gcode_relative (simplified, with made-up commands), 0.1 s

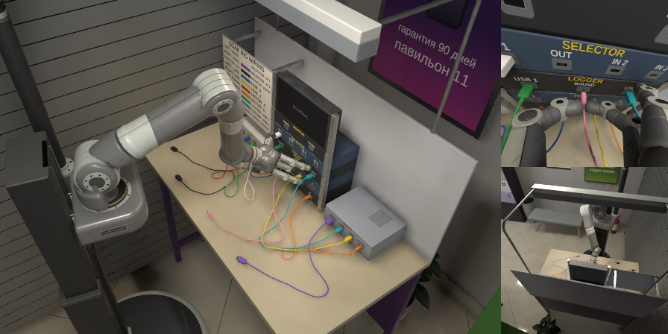R 725 147 161, 84 7 -54, 17 -98 13, 2, tips 0 -14 158, 30 95 177, 0 11 161, -30 94 177. Camera 146 -994 1338, 25 68 -69, 94 -35 0

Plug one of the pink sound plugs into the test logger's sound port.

G91 G1 X1.0 Y0.8 Z-0.8 A0.0 B0.0 C0.0 S0.0
